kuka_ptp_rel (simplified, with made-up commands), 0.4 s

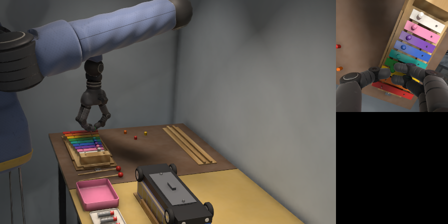R joints 104 10 -112 112 -67 5 18, 618 90 71, 0 -1 -100, -99 15 0, 3, tips 0 -14 158, 15 13 161, -15 9 159. Torso joints 651. Base. Camera -524 -1239 719, 74 60 -31, 65 -76 6

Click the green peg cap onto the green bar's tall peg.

PTP_REL {A1 -0.42, A2 -0.38, A3 -0.07, A4 -0.02, A5 0.07, A6 -0.44, A7 0.34}
GRIP(0.0)
